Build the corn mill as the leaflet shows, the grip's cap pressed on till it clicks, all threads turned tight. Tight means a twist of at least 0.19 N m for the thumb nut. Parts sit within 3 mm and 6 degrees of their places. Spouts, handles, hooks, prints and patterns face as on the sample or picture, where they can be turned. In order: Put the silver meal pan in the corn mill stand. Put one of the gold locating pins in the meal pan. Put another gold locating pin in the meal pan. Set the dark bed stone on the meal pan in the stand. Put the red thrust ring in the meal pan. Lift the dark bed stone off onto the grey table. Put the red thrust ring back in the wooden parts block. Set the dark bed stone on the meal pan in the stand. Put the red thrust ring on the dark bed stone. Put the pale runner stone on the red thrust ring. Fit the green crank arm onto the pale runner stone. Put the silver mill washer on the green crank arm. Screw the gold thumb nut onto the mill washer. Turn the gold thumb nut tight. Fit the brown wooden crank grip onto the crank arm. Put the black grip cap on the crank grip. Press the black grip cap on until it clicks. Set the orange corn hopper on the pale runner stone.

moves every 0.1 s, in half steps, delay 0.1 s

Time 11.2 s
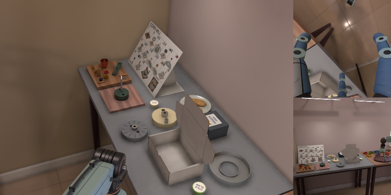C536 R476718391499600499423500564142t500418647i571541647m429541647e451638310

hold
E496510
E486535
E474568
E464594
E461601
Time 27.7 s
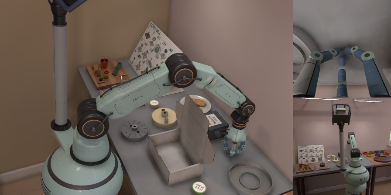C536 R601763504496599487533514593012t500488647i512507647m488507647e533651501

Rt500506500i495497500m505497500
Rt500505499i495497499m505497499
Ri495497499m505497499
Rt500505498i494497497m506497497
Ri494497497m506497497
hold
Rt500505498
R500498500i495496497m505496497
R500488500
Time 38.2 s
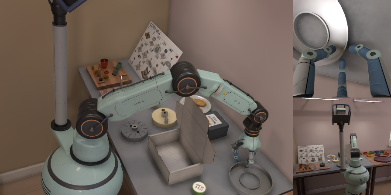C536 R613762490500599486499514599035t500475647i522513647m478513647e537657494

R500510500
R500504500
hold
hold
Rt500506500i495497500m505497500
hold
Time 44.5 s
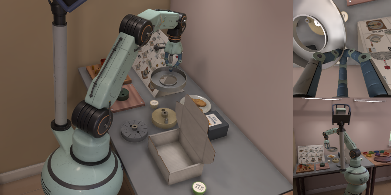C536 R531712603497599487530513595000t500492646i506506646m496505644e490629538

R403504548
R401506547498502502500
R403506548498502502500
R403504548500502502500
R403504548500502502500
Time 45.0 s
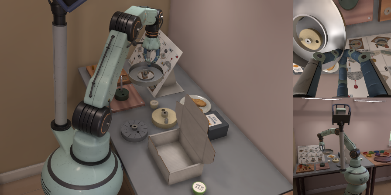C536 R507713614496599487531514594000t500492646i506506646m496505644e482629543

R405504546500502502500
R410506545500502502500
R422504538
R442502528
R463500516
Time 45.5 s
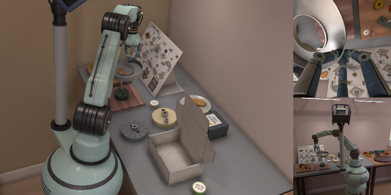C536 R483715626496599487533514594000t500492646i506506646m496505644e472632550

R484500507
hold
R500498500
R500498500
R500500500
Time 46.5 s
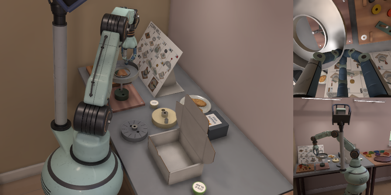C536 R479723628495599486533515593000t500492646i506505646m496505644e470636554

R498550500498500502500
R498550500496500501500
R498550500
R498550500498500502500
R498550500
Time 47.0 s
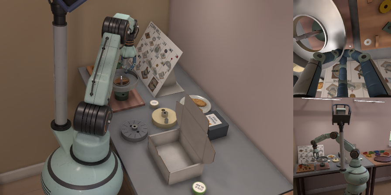C536 R479736628494599484533517593000t500492646i506506646m496505644e471640557

R498550500496500501500
R498548500
R500538502
R498530500
R498524498
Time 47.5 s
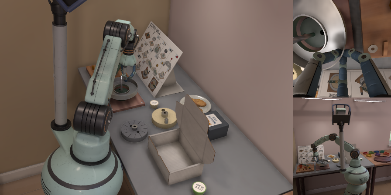C536 R479748628494598482533519593000t500492646i506506646m496505644e472647562

R500524500
R500530500
R500536500
R500530500
R500520500
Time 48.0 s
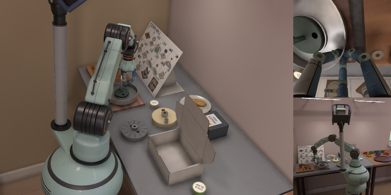C536 R478758627494598482533519593000t500492646i506506646m496505644e472651564

R500508500
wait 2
R500502500t500516491i481488486m517489487
Rt500501500i499500500m501500500
Rt500498500i502501500m498501500
Rt500496500i503502500m496502500
Rt500489499i508504499m491505500
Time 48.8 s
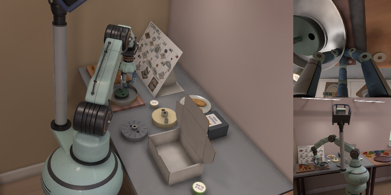C536 R478759627494598482533519593004t500490647i508507646m494506645e472652565

Rt500487499i510505500m489505501
Rt500491500i509504501m490504502
Ri506502501
Ri505501501m496501501
R500502500
R500496500i504501501m497500501
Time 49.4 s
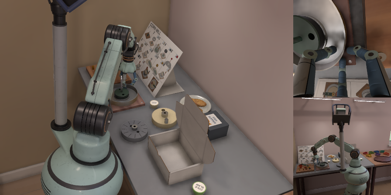C536 R479759627494598482533519592027t500477646i518511646m482511646e472652565

R500486500
R500464500i501501501
R500442500i499500500m500501500
R500428500
R500424498
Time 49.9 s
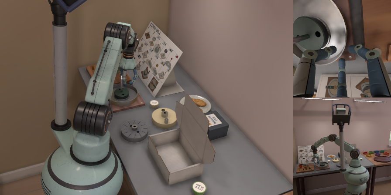C536 R479751628494598482533519593031t500477647i521512647m480511647e472648563

R500434498
R498456500
R500476502m500499500
hold
hold
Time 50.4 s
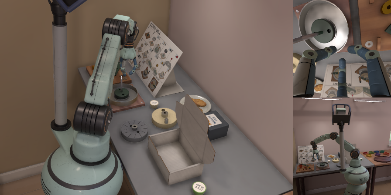C536 R478736628494598482533519593030t500477647i520511647m480511647e471642559

hold
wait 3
R500502500
hold
hold
hold
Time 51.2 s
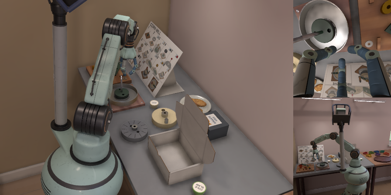C536 R479737628494598482533519592030t500477647i520511647m480511647e471642559

B499501501
B498506504
R498500500 B496512508
B494519512
B492524516
B491529519
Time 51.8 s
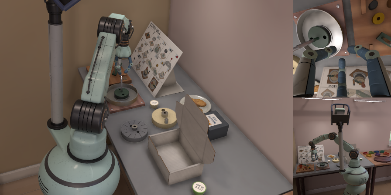C536 R470737632494598482530519593030t500477647i520511647m480511647e466642562

B490532521
B490533522
B489534523
B489533523
B490532522
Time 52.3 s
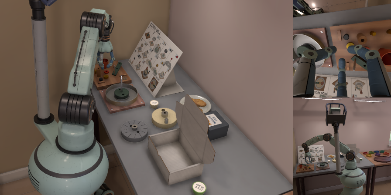C536 R443737645496598481522519596030t500477647i520511647m480511647e446642575

B491529519
B492524516
B494519513
B496513509
B498507505
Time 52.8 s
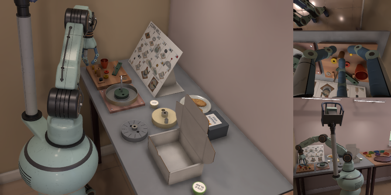C536 R421737653497598481516519597030t500477647i520511647m480511647e426642585

hold
hold
hold
hold
hold
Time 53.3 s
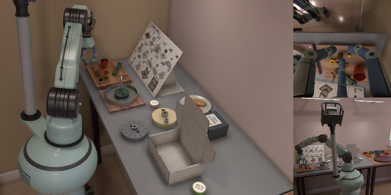C536 R421737654497598481516519597030t500477647i520511647m480511647e426642585

R500486500t500502499i497498499m503499499
R501476503502496501500t500509497i488493495m512494495
R504486515506476502500t500503499i496498498m504498498
R507506529508456506500t500509496i488493494m511493494
R509520539512442507500t500499501i500500501m499500501
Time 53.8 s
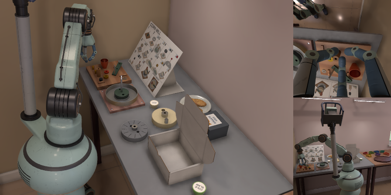C536 R422734657498599484498516599014t500483644i512507643m488507643e426643585

R512528544513434506500t500505498i493496497m506496497
R512532544514432504500t500497502i503502503m497502503
R512532544514434502500t500496503i507504504m493504504
R511530541514436502500t500495503
R508526536511444500500
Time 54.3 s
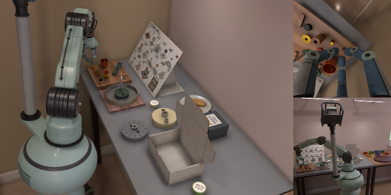C536 R425742668499600495445504583017t500482646i513507646m486508645e426649589

R507520525509460499500
R504512517507476499500i501501500
R501506507503488499500
hold
hold
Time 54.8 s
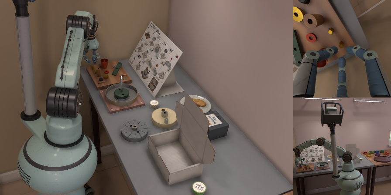C536 R426746673500600500424500565023t500481647i517510647m483509647e426653592

hold
hold
hold
R502498501
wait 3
R501512498
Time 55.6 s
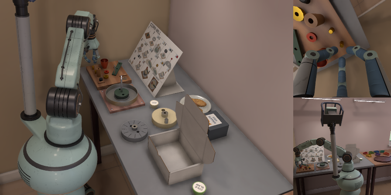C536 R426745673500600500424500565023t500481647i517510647m483509647e427653592

R502526496
R502536496
R501538498
R500532500
R500524500
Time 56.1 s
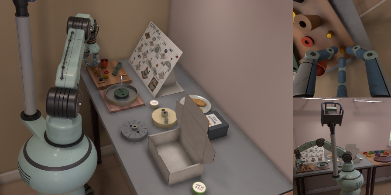C536 R426753673500600500424500565023t500481647i517510647m483509647e427656593

hold
R500504500
hold
R500500500
Rt500505500i496497500m504498500
hold
Rt500505500i495497500m505498500
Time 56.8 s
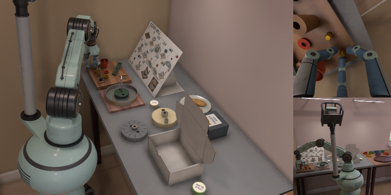C536 R426756673500600500424500565019t500483647i515509647m485509647e427657593

Rt500505500i495497500m505497500
Rt500505500i495497500m505497500
Rt500505500i495497500m505497500
Rt500506497i491495495m508495495
Rt500518489i477487483m523487483
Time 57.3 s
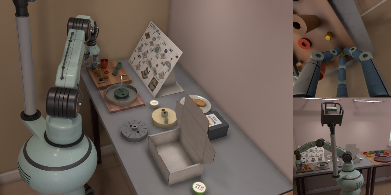C536 R426755673500600500424500565009t500488648i511506648m489506648e427657593

Rt500527480i467481469m533481469
Rt500529478i465480466m535480466
Rt500528479i466481467m534480467
Rt500527480
hold
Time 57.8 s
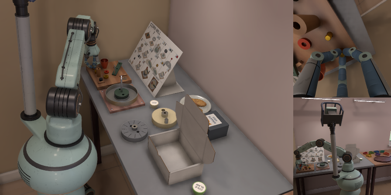C536 R426756673500600500424500565005t500490645i509505646m491506646e427657593

Rt500527481
hold
R500498500
R500488500
R500474500
R500454500
R502438496500502500500
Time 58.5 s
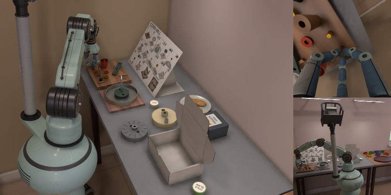C536 R426752673500600500424500565005t500490645i509505646m491506646e427656593

R508422486500504500500
R518414473499506502500
R534424451499508502500
R546440433500512500500m533478467
R551452422500514500500
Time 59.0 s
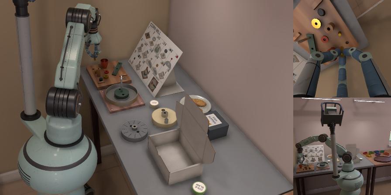C536 R432732665500600501428499569005t500490645i509505646m491506646e429642584

R554462419498516499500
R554466419498516499500
R554466419498514499500
R555464417497514501500
R554466419497516501500
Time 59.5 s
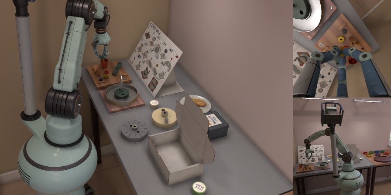C536 R447721643500600501439499579005t500490645i509505646m491506646e435623565

R554466419498516499500
R554466419498514499500
R554466419498514499500
R556466420498516499500
R556470420500516500500
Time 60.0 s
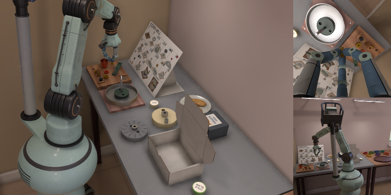C536 R462712620500600501451499587005t500490645i509505646m491506646e438613546

R554480419500514500500
R549514427498514499500
R542550442498512499500
R528580464498506499500
R513596486498502499500
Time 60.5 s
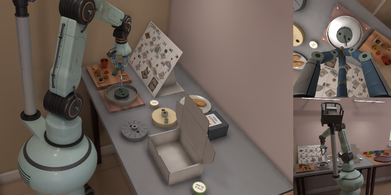C536 R475718600499600501462499593005t500490645i509505646m490506646e440609535

R502594496
R500582500
R500558500
R500536500
R498516499
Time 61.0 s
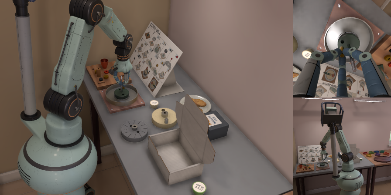C536 R475737600499600500463500593005t500490645i509505646m491506646e445613544

hold
hold
hold
R502510501
R500522500502500501500
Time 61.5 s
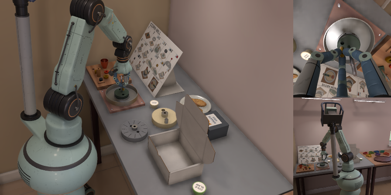C536 R475739600500600500463500593005t500490645i509505646m491506646e446614546

R499530502
R500532500502500501500
R500528500
R498520499502500501500
R498520499
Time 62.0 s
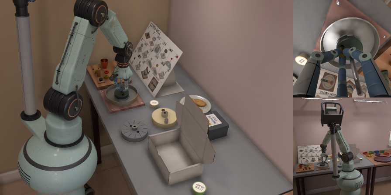C536 R475746600499600502463498593005t500490645i509505646m491506646e449617549

R500524500
R500530500m533480469
R502534501
hold
Rt500528480i469482472
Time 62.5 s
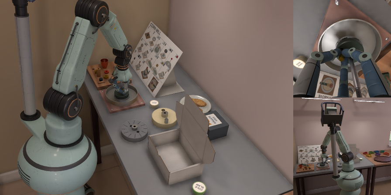C536 R475750600499600502463498593000t500492644i503500641m499508642e450618551

R501498503t500525482i473487475m524479474
R500494500t500500502i502504505m494496504
hold
Rt500502501i501503504m496495503
Rt500506500i498501502m502495501
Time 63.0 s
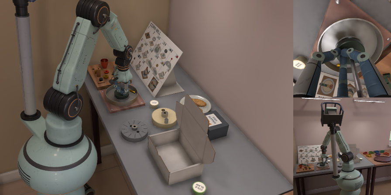C536 R475750600499600502463498593001t500490647i506502646m493506647e450619551

Rt500509496i491496495m510494494
Rt500519489i478488484m523487483
Rt500513493i485491490m515491490
Rt500506497i492495496m508495496
R500492500t500501498i497499497m503498497
R500480500t500489500i509506500m491505500
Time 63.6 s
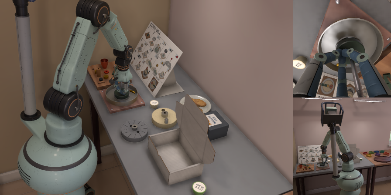C536 R475750600499600502463498593000t500493647i505503647m494504647e450619551

R500456500t500482499i520512500m481511500
R498434499t500478500i521513501m479512500
R498414499500502500500m485508500
R500402500500504500500t500492500i507504500m493504500
R505408504500520500500
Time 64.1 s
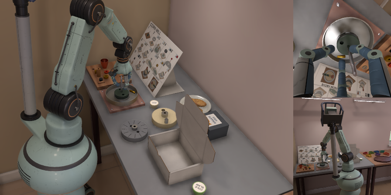C536 R475733600499600503463497593045t500469647i526516647m473515647e443611540

R509422508503542499500i501500500
R512450514503556499500
R512476514504562500500
R512492514504564500500
R513498514505564498500
